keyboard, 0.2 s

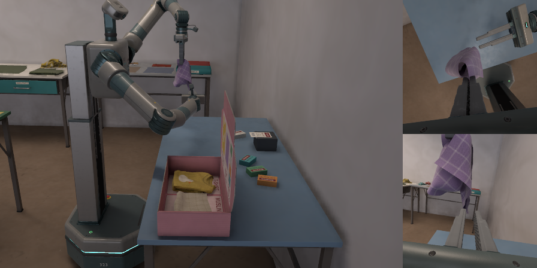R -39 504 2080, -5 0 100, 100 0 5, 18. L -108 335 2144, 0 100 0, -16 0 -99, 2. Base. Camera 752, 1 34 94, 100 -3 0

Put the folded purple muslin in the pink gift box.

R> w12
